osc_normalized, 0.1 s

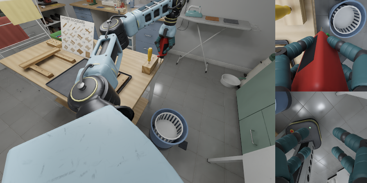R 386 -318 153, 0 0 -100, -19 -98 0, 36, tips 19 -26 131, 19 26 131, -19 26 131, -19 -26 131. L 506 485 242, -2 2 -100, 48 -88 -3, 17, tips 19 16 129, 19 -17 130, -19 -18 130, -19 17 130. Base. Head 60 52. Camera 86 65 554, 31 54 -78, 87 -50 0

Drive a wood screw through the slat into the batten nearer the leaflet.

[0.001, -0.002, -0.001, 0.000, 0.000, 0.000, 0.36, 0.000, 0.000, 0.000, 0.000, 0.000, 0.000, 0.000, 0.000, 0.000, 0.000, 0.000, 0.000, 0.001, -0.002, 0.000, 0.000, 0.000, 0.000, 0.95, 0.000, 0.000, 0.000, 0.000, 0.000, 0.000, 0.000, 0.000, -0.006, 0.000, 0.000, 0.000, -0.092, -0.024, 0.003, 0.000, 0.000]
